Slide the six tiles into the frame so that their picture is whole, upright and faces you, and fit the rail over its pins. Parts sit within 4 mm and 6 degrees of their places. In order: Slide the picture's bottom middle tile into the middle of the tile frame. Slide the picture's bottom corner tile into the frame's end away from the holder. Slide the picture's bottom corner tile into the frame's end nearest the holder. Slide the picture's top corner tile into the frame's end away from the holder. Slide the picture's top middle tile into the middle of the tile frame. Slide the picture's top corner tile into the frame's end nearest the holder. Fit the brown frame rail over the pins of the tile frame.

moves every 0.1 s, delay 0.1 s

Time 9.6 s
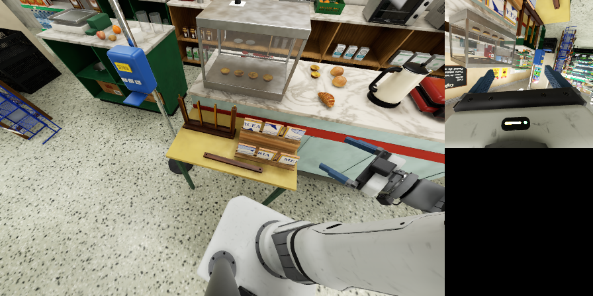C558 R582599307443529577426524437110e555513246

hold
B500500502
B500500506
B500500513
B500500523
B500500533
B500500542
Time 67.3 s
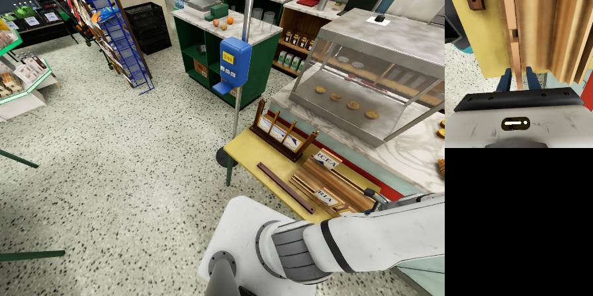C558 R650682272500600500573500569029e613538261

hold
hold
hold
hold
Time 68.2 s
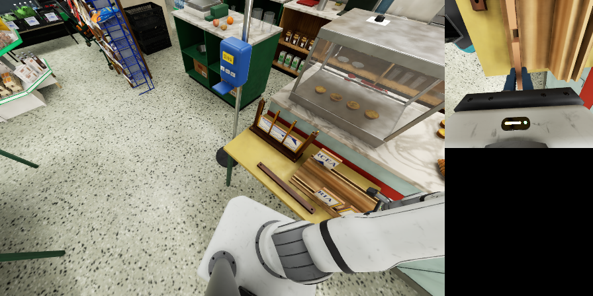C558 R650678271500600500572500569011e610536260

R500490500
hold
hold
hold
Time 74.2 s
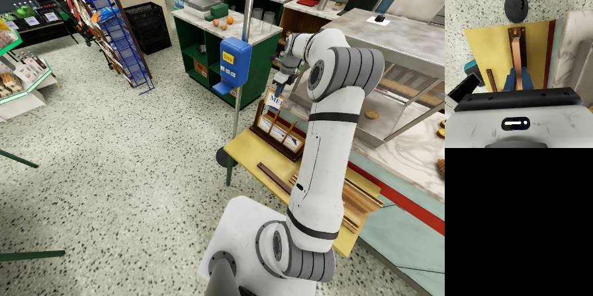C558 R567631407500600500571500570011e558546318

R501545501
R501540500
R501530501
R500520501
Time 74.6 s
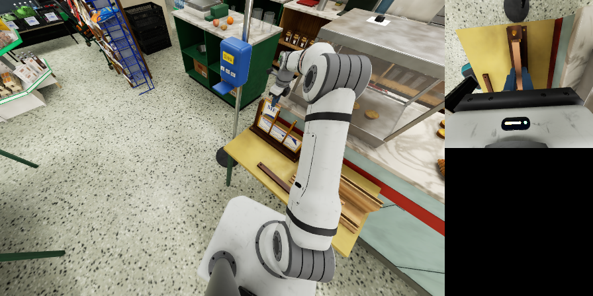C558 R567647406500600500571500570011e558551322

R500515501
R501508500
hold
hold
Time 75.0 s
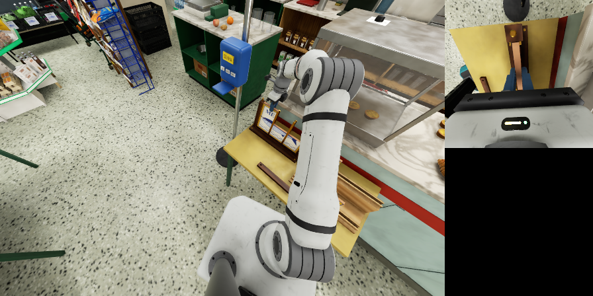C558 R567653406500600500571500570011e559553323

hold
R500499501500500500520
hold
hold
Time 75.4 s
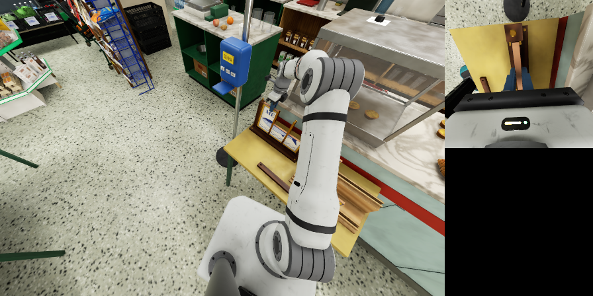C558 R567653407499600500571501570019e558553324

hold
R500500499
hold
R501493499
R501481499
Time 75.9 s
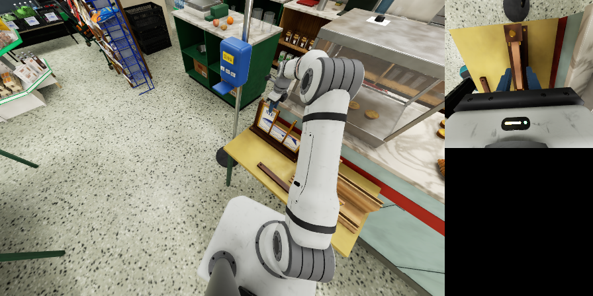C558 R568653406500600500571501570031e558553323

R507469492
R516461482
R527466470
R534478461
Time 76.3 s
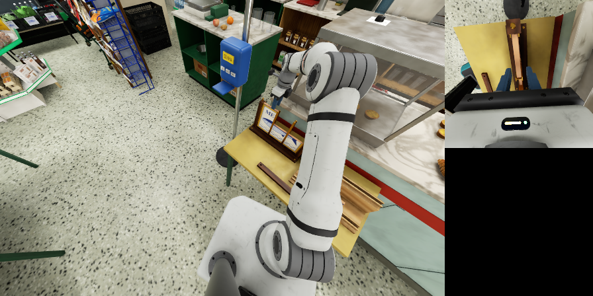C558 R571643403500600500571500570031e560547318

R539491456
R541495454500501499500
R542496454
R541496454
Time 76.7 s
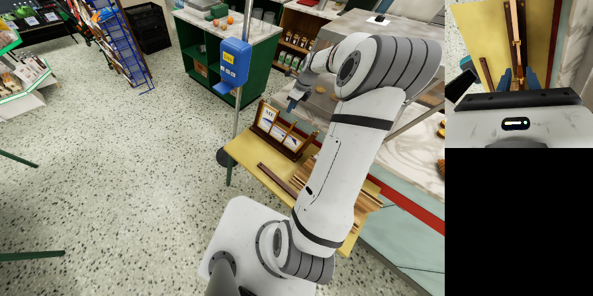C558 R587636385500600501572500570031e566534303

R541497455499500500500
R541497454
R541497454
R541496454
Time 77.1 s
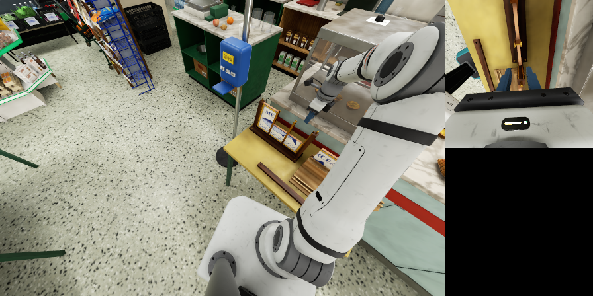C558 R604635367500600501572500570031e572529292

R542497454
R542497454499501499500
R540502456
R537510458
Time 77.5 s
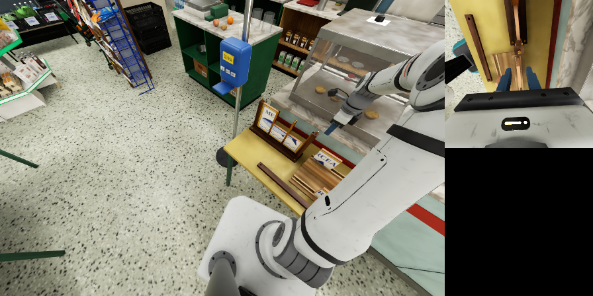C558 R621634349500600500572500569031e577526283

R531523466
R522537476
R512541488
R505534495500500500500
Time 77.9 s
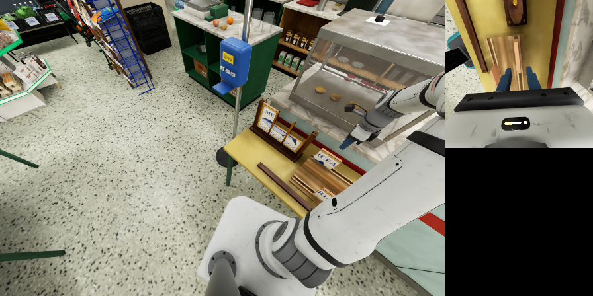C558 R631642338500600500572500569031e582527282

R501521499
R499511500
R499505501
hold
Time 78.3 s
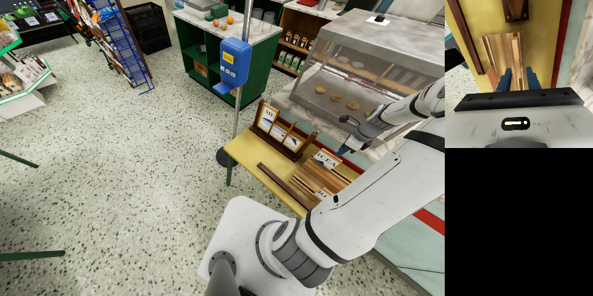C558 R633652336500600500572500569031e587531286

R500500500
hold
hold
R500507499
R499513498
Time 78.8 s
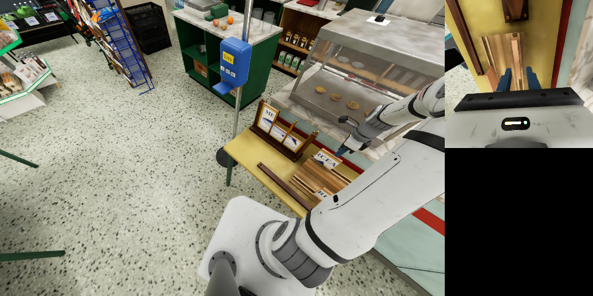C558 R633654337500600500572500569031e587531286

R499519497
R500519498
R500518498
R500514500
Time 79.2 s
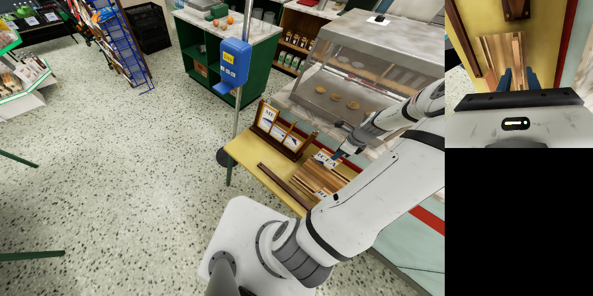C558 R632661336500600500573500569031e590534289

R499509500
hold
hold
hold
